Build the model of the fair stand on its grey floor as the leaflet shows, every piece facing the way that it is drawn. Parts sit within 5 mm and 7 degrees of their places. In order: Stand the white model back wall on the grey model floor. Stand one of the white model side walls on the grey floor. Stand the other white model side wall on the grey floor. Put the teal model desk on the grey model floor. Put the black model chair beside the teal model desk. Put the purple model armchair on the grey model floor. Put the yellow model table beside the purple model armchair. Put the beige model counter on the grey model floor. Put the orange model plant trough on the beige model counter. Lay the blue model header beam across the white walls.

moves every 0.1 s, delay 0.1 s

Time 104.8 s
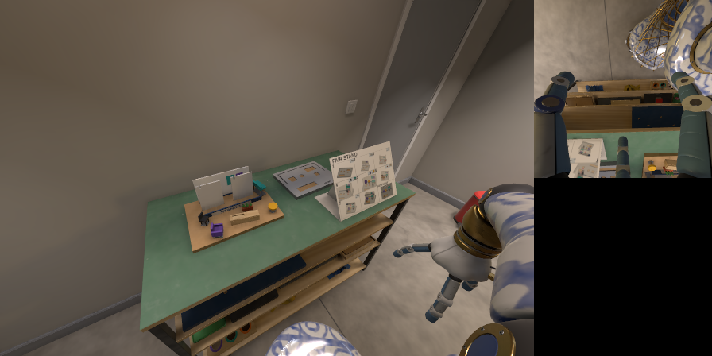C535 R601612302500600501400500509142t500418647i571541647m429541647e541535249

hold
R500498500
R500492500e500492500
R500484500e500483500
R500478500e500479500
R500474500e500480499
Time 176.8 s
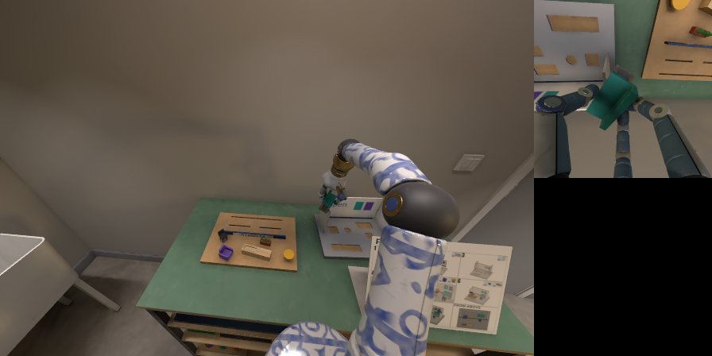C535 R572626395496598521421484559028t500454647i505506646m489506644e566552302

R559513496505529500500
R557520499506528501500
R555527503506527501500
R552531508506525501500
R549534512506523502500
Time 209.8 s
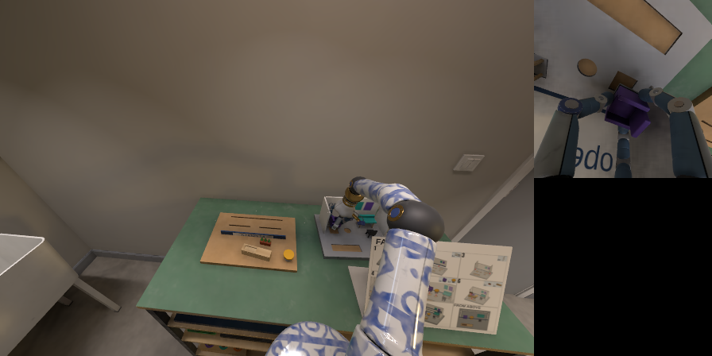C535 R587669398490599512401490503045t500477646i529518647m471518647e582576317

hold
R501502499
R502505498500500501500
R503509498500500503500
R504513498500500503500
R503512498
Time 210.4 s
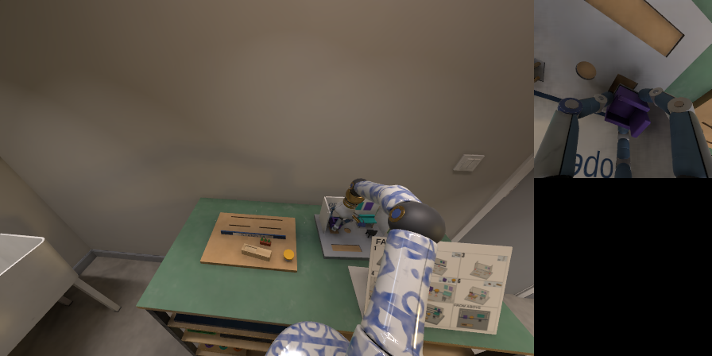C535 R588672397488599512401487503045t500477646i529518647m471518647e584578317

R501510499
R500506499
R501503499
R502501499
R501500498
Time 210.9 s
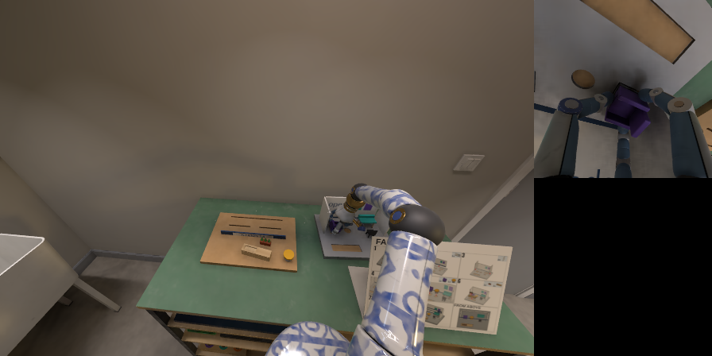C535 R589676396487599512401487503045t500477646i529518647m471518647e585579317

R501500499499501500500
R501501499498501499500
R500502500497500497500
R499502501496500496500
R498503501495500495500
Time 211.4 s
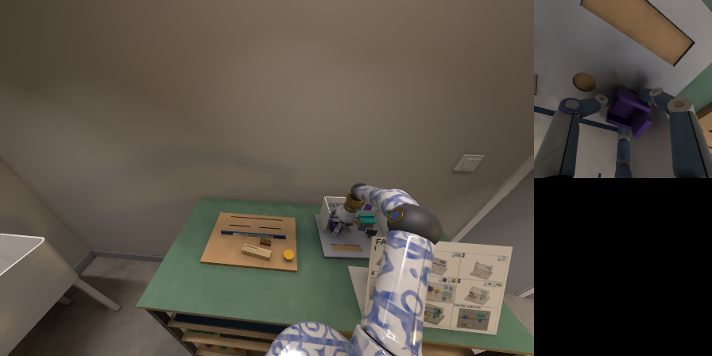C535 R589677396490599508401490504044t500478646i528518647m471518647e583580319

R498503502494500495500
R499501501496500497500
R499500500
hold
hold
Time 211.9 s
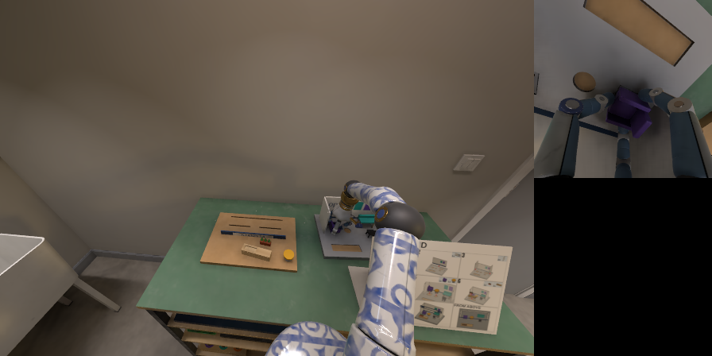C535 R589677397496600502400495505044t500478646i528518647m471518647e580582322

Rt500494499i506503500m494503500
Rt500495499
Rt500496498i505504500m494504500
Rt500494501i504502500m497502500
Ri501500500m500500499
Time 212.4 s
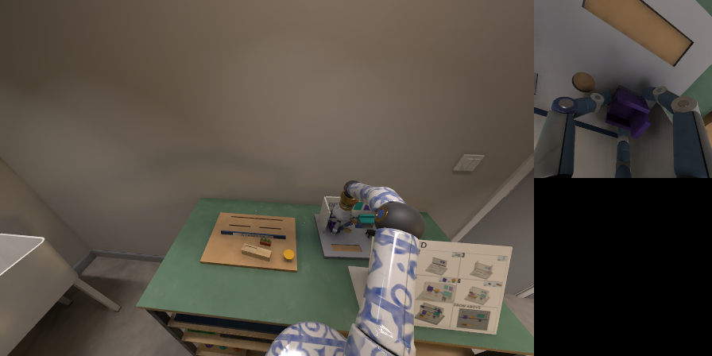C535 R588678397495600502400495505056t500472644i534521647m465521647e580582322

Rt500496502
Rm501499499
hold
Ri500499499
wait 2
R500494500t500492500
R500487500
R501475499
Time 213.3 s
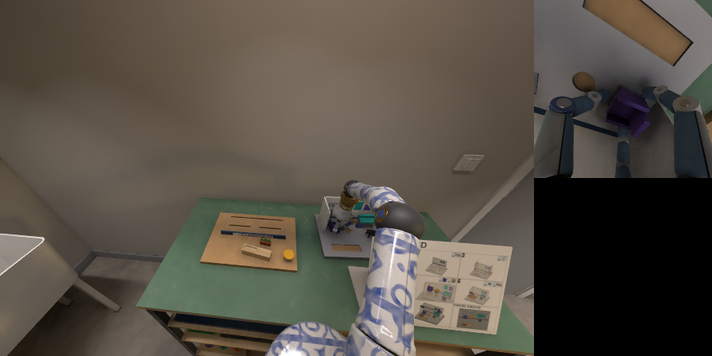C535 R588676397496600502400495505060t500464646i534519646m466520646e579581321

R501465497
R501455489500502500500
R500450480500504501500
R495449473501505502500
R486452469501505501500e492461464
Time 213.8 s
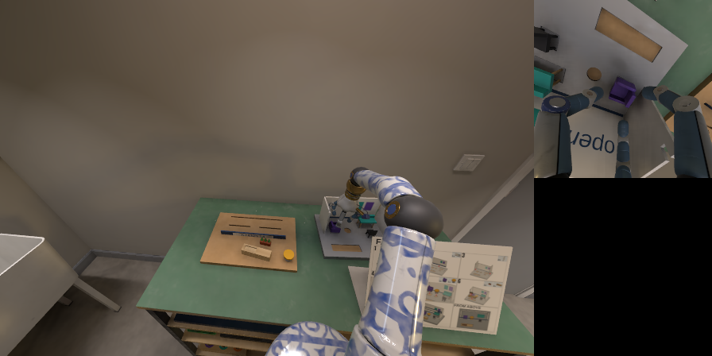C535 R588653390495600504401495509063t500460646i534519646m466520646e577564310

R471462470500504500500
R458473472499502500500
R449486475
R443498477498500499500
R442509479498499498500
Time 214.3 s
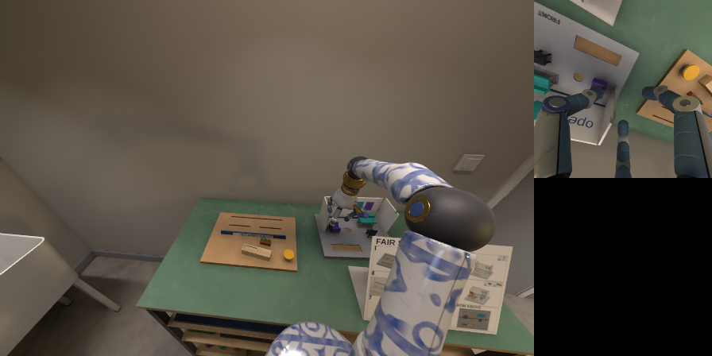C535 R568638375496600505401495514063t500460646i534519646m466520646e565548295

R443516480498498498500
R445522480498498499500
R448526481498498499500
R450531483498498499500
R455534485498498499500
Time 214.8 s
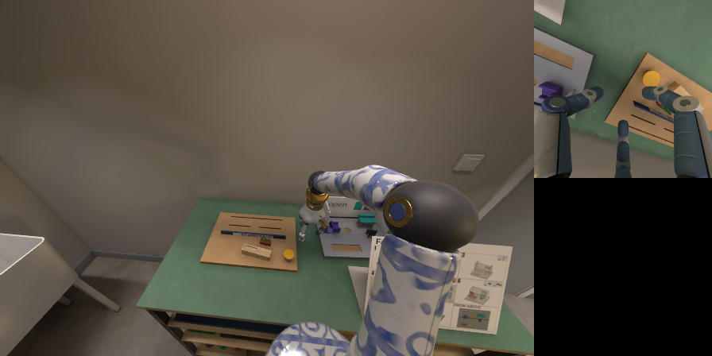C535 R538650364500600502401499511063t500460646i534519646m466520646e554546296

R468535489
R480534493
R491525497500500500500
R498516498
R500507500
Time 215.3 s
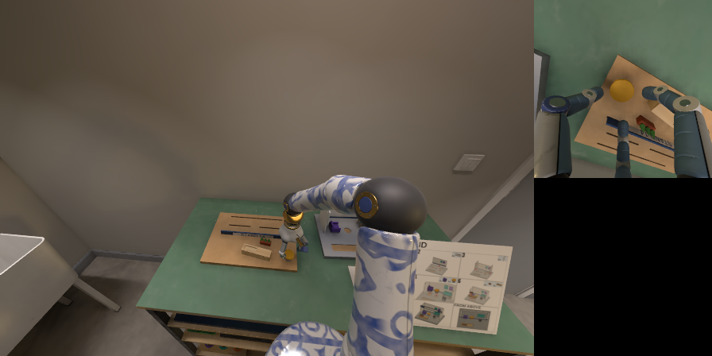C535 R526667360501600500400501509063t500460646i534519646m466520646e551551305

R501502500
hold
R500499500
hold
hold
R501503500t500501500i499500500m501499500
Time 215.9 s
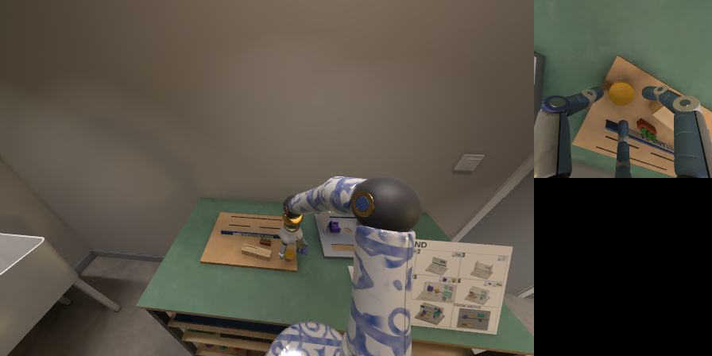C535 R526668360501600500400501509063t500460646i534519646m466520646e551551305

R502506499499500500500t500504499i494497499m505496499
R502511499t500502500i498499500m501499500
R502515499t500502500i497498500m503498500
R502513499t500506499i493496498m508496498
R501508500t500501500i499499500m501499500
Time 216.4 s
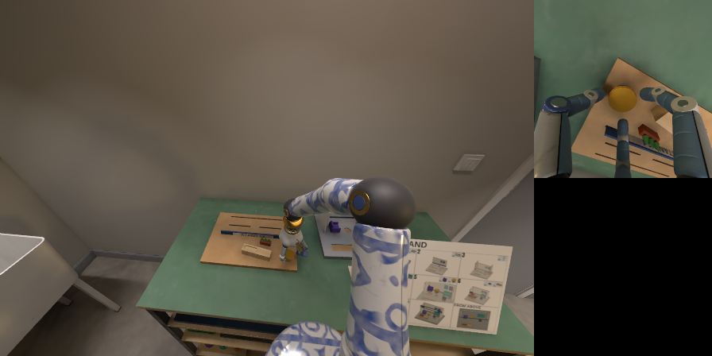C535 R527673359501600499400501509056t500463646i531518646m469518646e551554308

Rt500499501i502501501m498501501
R499501500
Ri503502501
Rm499501500
Rt500503500i497499500m503499500
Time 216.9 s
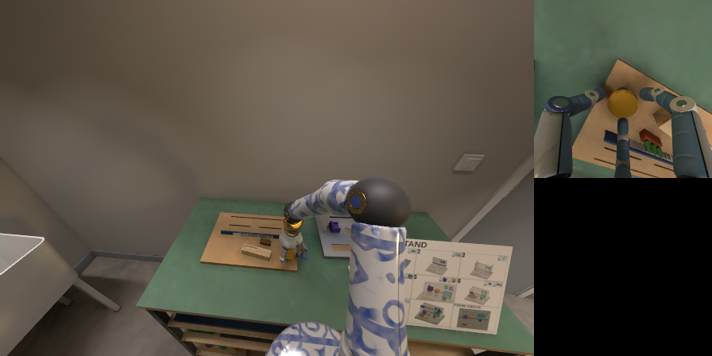C535 R527675359501600500400501509057t500463647i532518647m469518647e551554309

Rt500509500i492496500m508496500
Rt500504500i498499500m502499500
Rt500505498i494496498m506496498
Rt500503500i498499500m502499500
Rt500505500i496498500m504498500
Rt500501500i498499500m502499500
Rt500504498i493495497m507495497
Rt500508496i488492494m512492494
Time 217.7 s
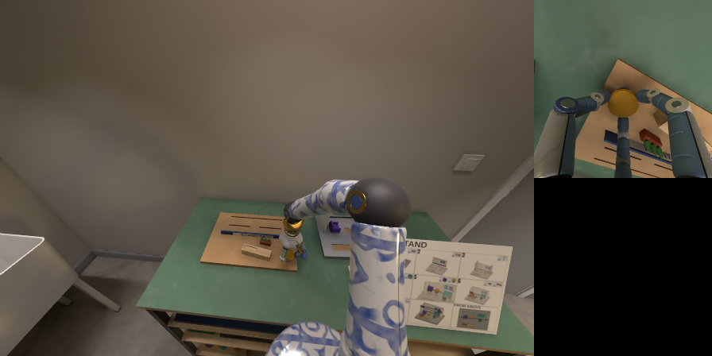C535 R527675359501600500400501509043t500471647i525515647m474515647e551554309

Rt500510496i487493494m513492494
R500499500i488494495m512494495
R500494500i489494496
R501488500
R505478501m512493496
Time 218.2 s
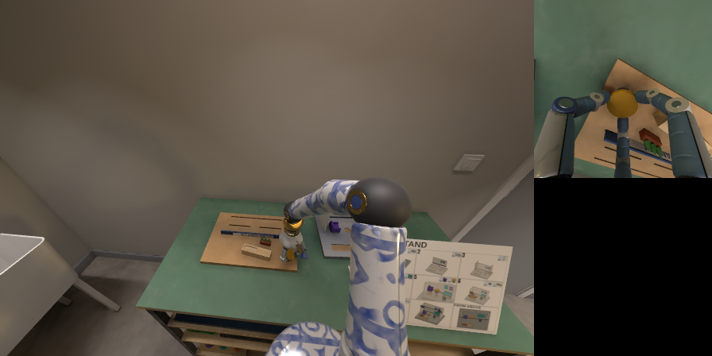C535 R527673359501600500400501509040t500471646i524514645m476514646e551553307

R511470503501500500500
R524465506502500500500
R536464509503500500500
R544468512504500500500
R549473514504500500500
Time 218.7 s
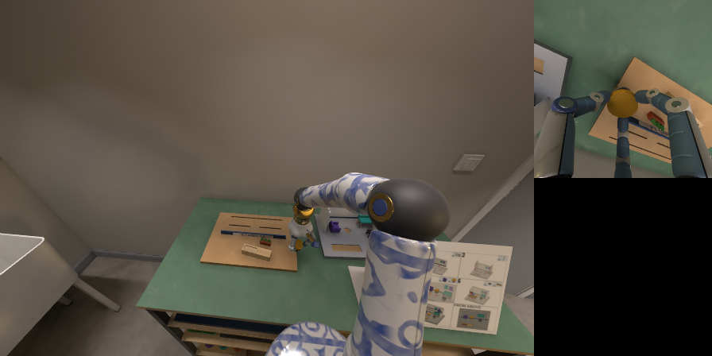C535 R539656363501600504400500509040t500471646i524514646m476514646e556546295

R551479516504500499500
R553483517505500499500
R553488519505500499500
R554492521505500499500
R553499524505500500500
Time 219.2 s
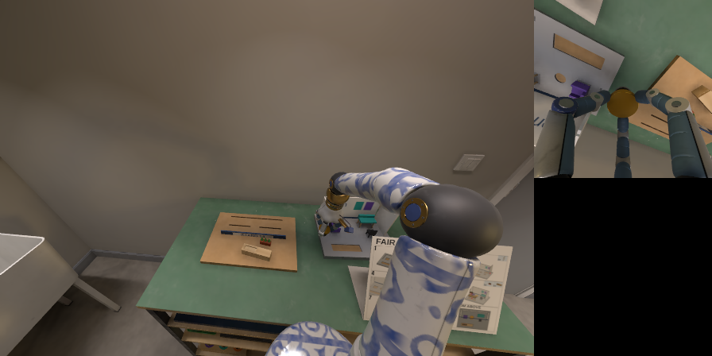C535 R568646373501599512400500509040t500471646i524514646m476514646e566547294

R552504526506500500500
R549510528506500499500
R546516530505501499500
R541524529505501499500
R535530526505500499500
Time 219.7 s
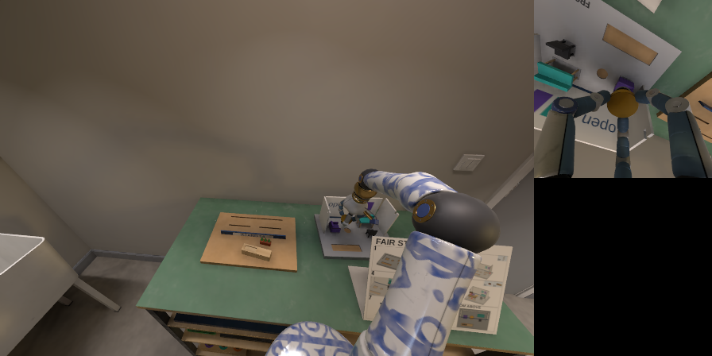C535 R595651388501598521400499509040t500471646i524514646m476514646e580560303

R523532518
R511531510502500499500
R503524505
R500515502
R499507500
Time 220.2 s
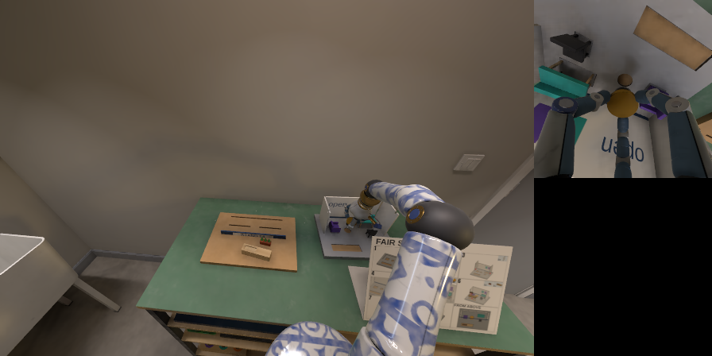C535 R604665395502597524400500509040t500471646i524514646m476514646e585569309

hold
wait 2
Rm511492495
R500501500
R500504499501501500500
R500507498
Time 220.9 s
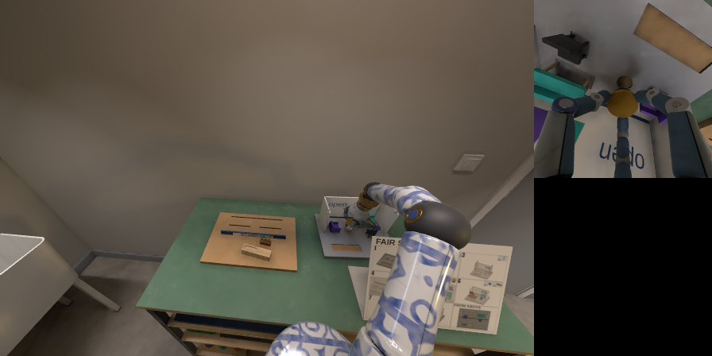C535 R604667395502597524400500509040t500471646i524514646m475514646e585570310

R501510499
R501512499500500499500
R500511499
R500508499
R500505499
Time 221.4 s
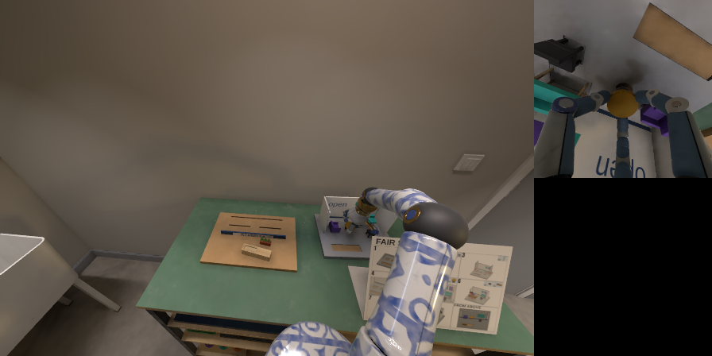C535 R604673394503597525400501509040t500471646i524514646m475514646e586572311

R500502499
R500500498
R500500498
R500500499498500500500
R500501501495500500500
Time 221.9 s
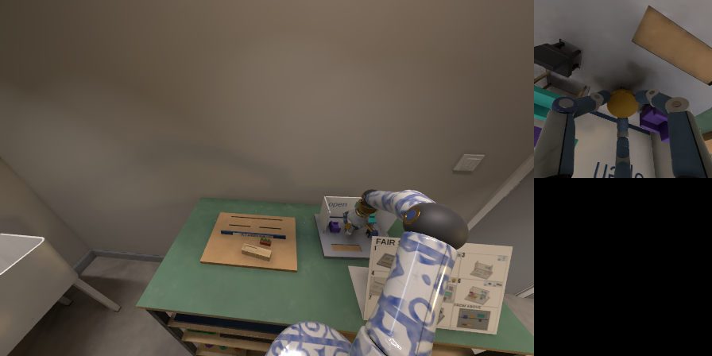C535 R604674394503597525400501509040t500471646i524514646m475514646e586572311

R500502503492500501500
R501502504489500501500
R501503505487500500500
R500503504489500500500
Ri490493496m513493495
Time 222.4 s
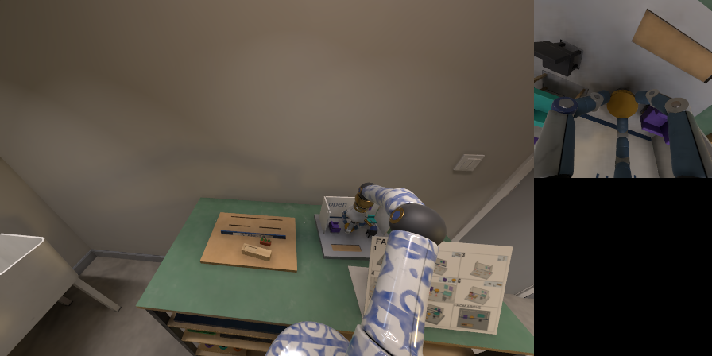C535 R604675395502600507400502509040t500471646i523514646m475513646e584582319

R500500500
hold
hold
Rt500505499i495497499m507497498
Rt500500501i499500500m500499500
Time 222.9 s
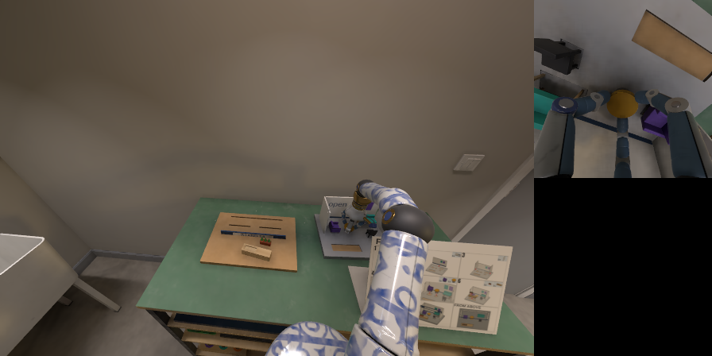C535 R604675396502600505400502509040t500471646i524514646m475514646e583582320

Rt500499500i501500500m499500500
Rt500499500i501501500m499501500
Rt500498499i502501500m499501500
hold
hold
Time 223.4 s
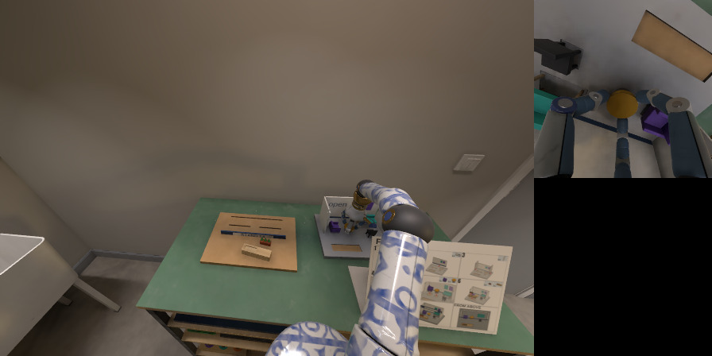C535 R604675396502600505400502509045t500469646i525515646m473515646e583582320

hold
hold
Ri501501500m499501500
Rt500499500i502501500
Rt500499501i502501500
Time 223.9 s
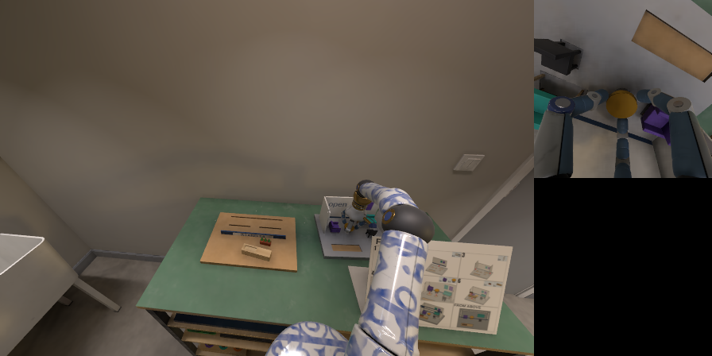C535 R604675396502600505400502509048t500468646i527516646m472516646e583582320

Rt500499501i502501500m499501500
R500498500t500495500i505503500m496503500
R500494500t500491500i508504500m492505500
R500486499499501500500
R498475498
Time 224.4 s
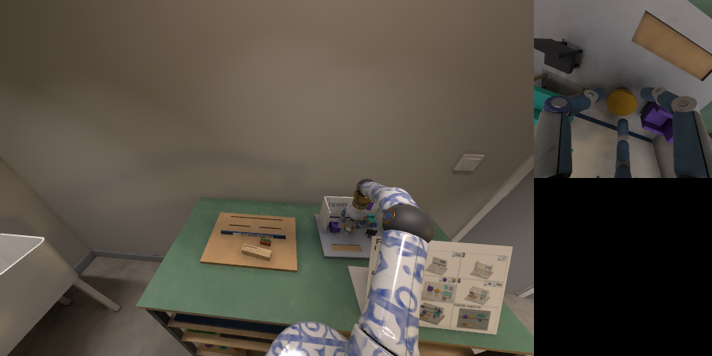C535 R604672396502600504401502510064t500459646i534520646m465520646e583581320

R493466496500503500500
R483458491501508500500
R474455486501512501500
R465456482501516501500
R459463481500519502500
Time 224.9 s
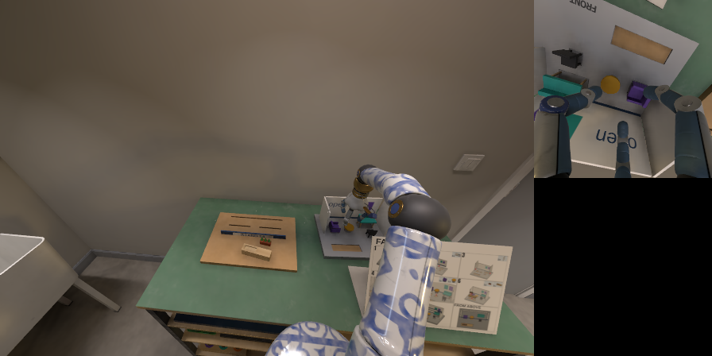C535 R593650390503600506404501528067t500458646i536520646m464521646e575563310

R454468481500522502500
R451474483499524502500
R447480486499525502500
R444486488499525502500
R442492489499526502500e477489491
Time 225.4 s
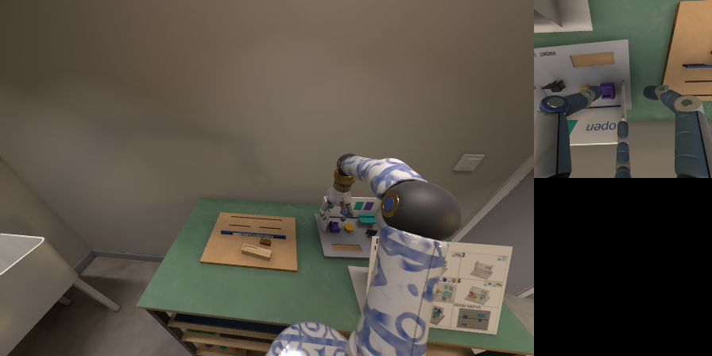C535 R565637381503600506426498567067t500458646i536520646m464521646e559549300

R442497490499526502500
R441502490498526502500
R441507490498526502500
R442511490499525502500
R445515490499524502500
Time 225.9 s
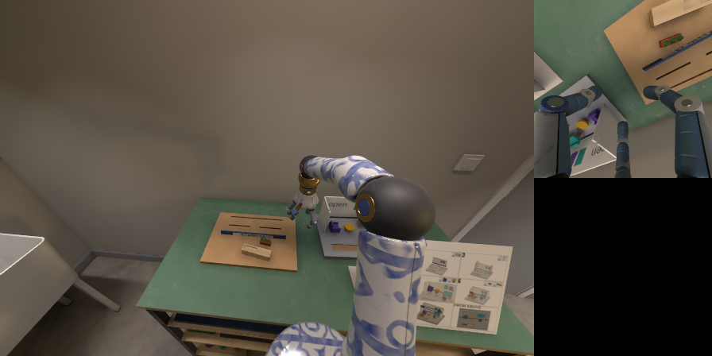C535 R536638375502600503463498593067t500458646i536520646m464521646e549547299

R446519489499524501500
R446522489499523501500
R448525489499522501500
R450528489499521501500
R454532490499519501500
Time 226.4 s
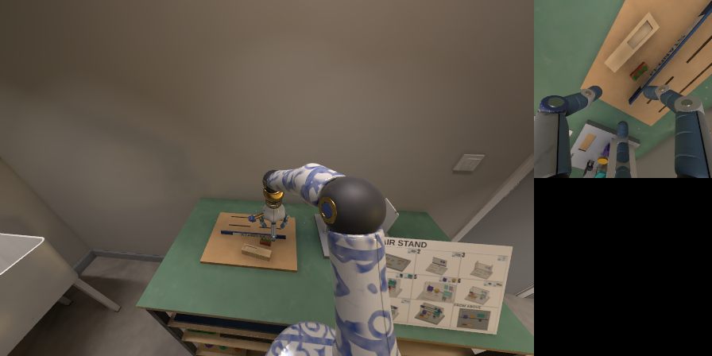C535 R504652369502600501510499600067t500458646i536520646m464521646e533551304

R462535491499517501500
R474536494500512501500
R487532497500506501500
R495522498500502501500
R499513499
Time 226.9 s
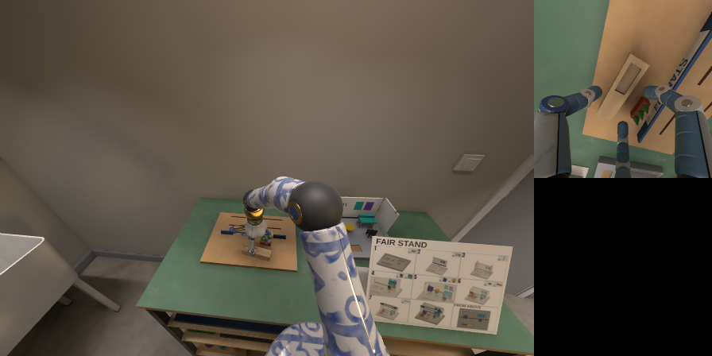C535 R491669366501600499528500596067t500458646i536520646m464521646e524559311

hold
hold
hold
hold
R501503500501500500500
R501506500501500501500
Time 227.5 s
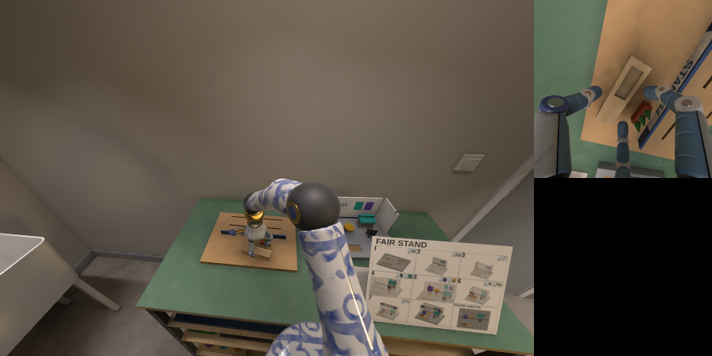C535 R491671366501600500528500596067t500458646i536520646m464521646e524559311

R500509500
R500512500
R500511500
R501506500
R501503500
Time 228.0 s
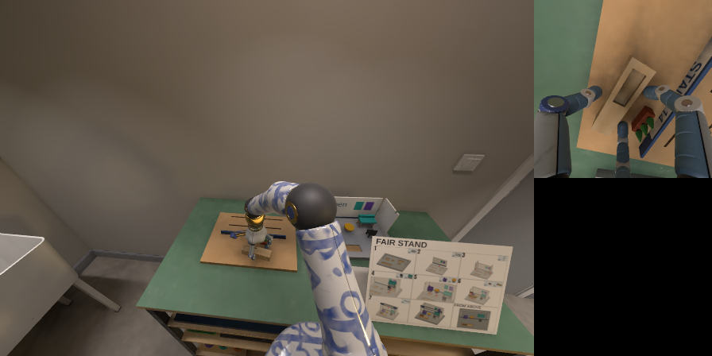C535 R492676366500600500528500596067t500458646i536520646m464521646e523561313

hold
hold
hold
Rt500505500i496498500m505498500
Rt500511500i491495500m510495500
Rt500512500i490494500m510494500
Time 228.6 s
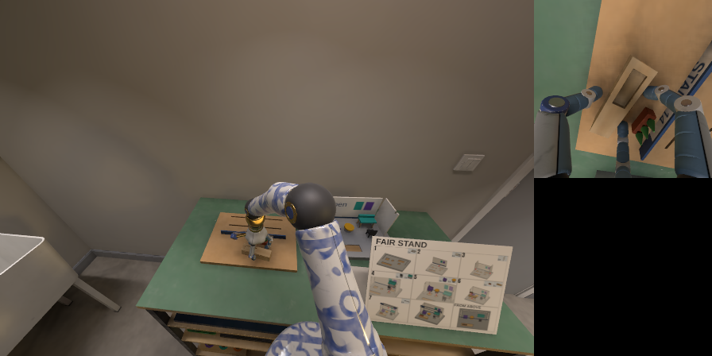C535 R492677366500600500528500596059t500463646i533519646m467519646e523561314

Rt500512500i490494500m510494500
Rt500502499i497498499m503498499
Rt500511496i487492495m513492495
Rt500520491i477485488m523485487
Rt500526488i474483484m527482484
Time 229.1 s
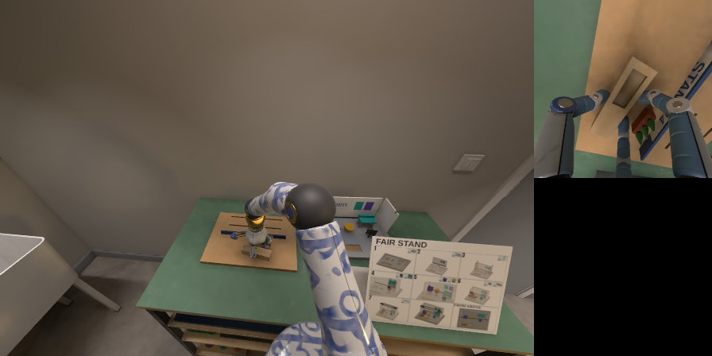C535 R492677366500600500528500596036t500469646i519514644m482514644e523561314

R500496500t500526488i482484489m518484489
R500491500t500531486i489483492m510482493
R505484500t500529488i495481495m504481495
R515478500501499500500t500528487i496481494
R529478500502497500500i498480494m502480494
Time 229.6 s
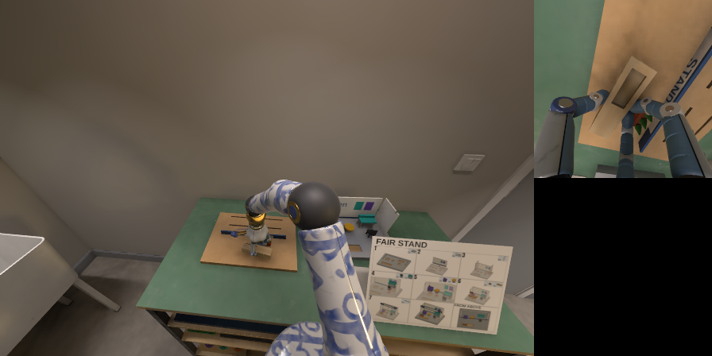C535 R495670366500600501528499596025t500469646i508513641m492513641e526558310

R545482499502496500500t500527488i501481495m499481495
R555487500501496500500t500526489i503481497m497482497
R559491501501496500500t500526489i505482497m495482497
R560494502502496500500i506482497m495482497
R560495503502495500500t500526489i506482497m493482497
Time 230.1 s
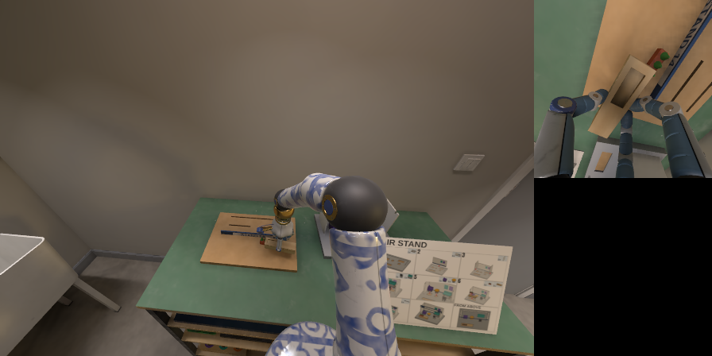C535 R524664367499600505520495598026t500468647i510512642m490512642e541550304

R560495504502495499500
R560496505502496499500
R561496505502496500500t500527488i505482497m495482497
R561496505502496500500e530502496
R561496506502496499500t500529487i505481497m496481497
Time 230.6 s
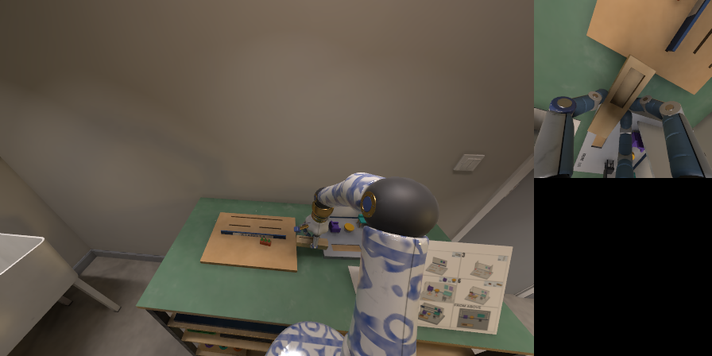C535 R554662369498600508512492599026t500468647i510512642m489512642e552549301

R561496507502496499500
R558498507503497500500
R556501506503497500500
R548505505502497499500
R533512503501498499500
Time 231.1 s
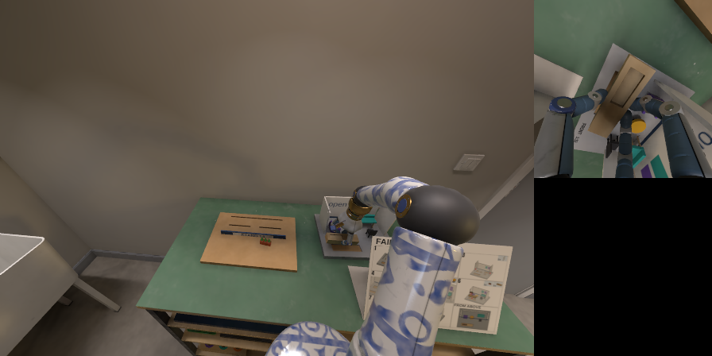C535 R588662373498599512504488599026t500468647i511511642m490511642e571554302

R519515502501499499500m494482497
R508514501
R501509500
R499504500i506482497
hold
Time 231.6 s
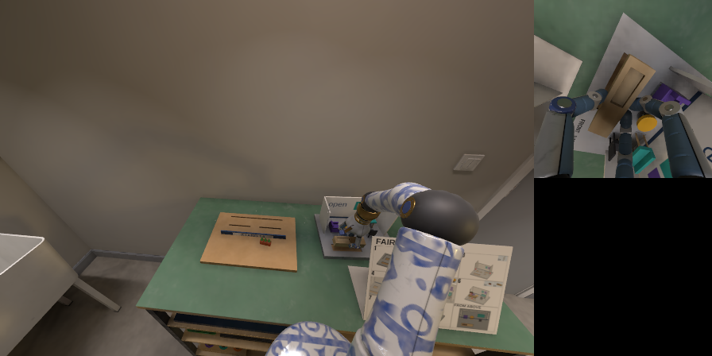C535 R594668374498599513503487599026t500468647i511511642m490511642e575558304

hold
hold
R500501500499500500500
R501504500
R501509501499500500500
R501512501498500501500
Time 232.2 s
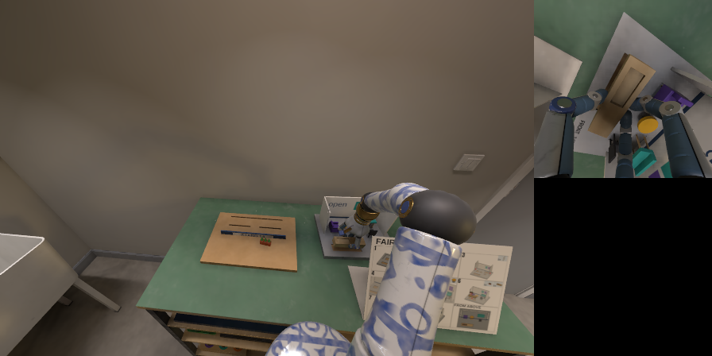C535 R594670374498599512504488599026t500468647i511511642m490511642e575559306

R500511500
R500509500
R501506500
R501503500
R502501499
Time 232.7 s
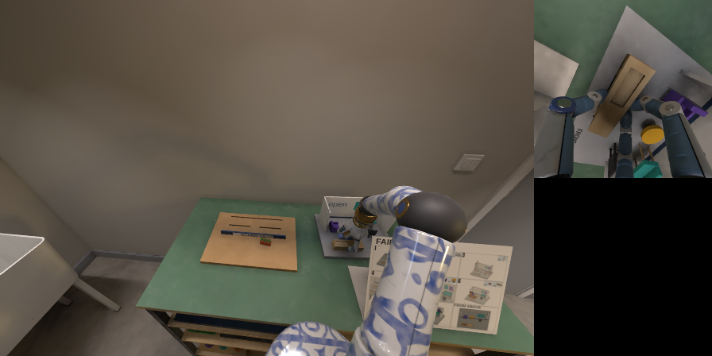C535 R594675374498599510504490599026t500468647i511511642m490511642e576562308

R502500499500500499500
R500501500500500498500
R499501500500500497500
R499501499
R499500498500500499500
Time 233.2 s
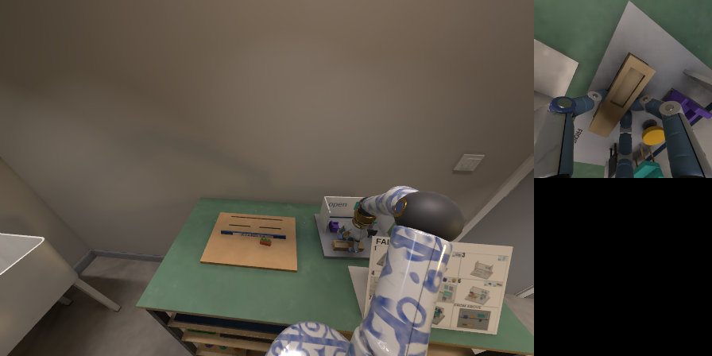C535 R595676374501599510503489599026t500468647i511511642m490512642e575562308

R499501498498500499500
R499501500496500500500
R499502501493500500500
R500503502491500500500
R500502501493500500500
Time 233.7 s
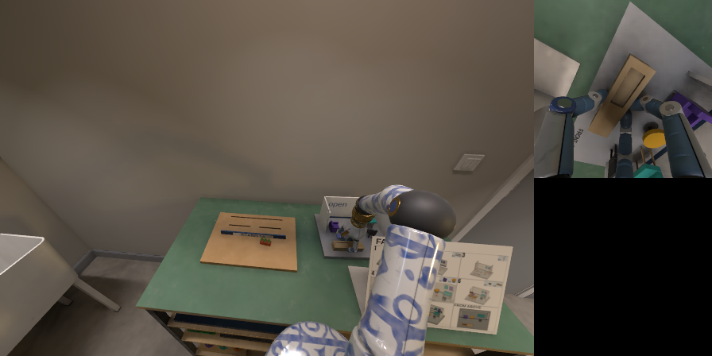C535 R594676374501600503503497600026t500468647i511512642m489512642e574565312

hold
hold
Rt500522491i502488498m498488498
Rt500508498i501497500m499497500
Rt500499500i501500500m499500500
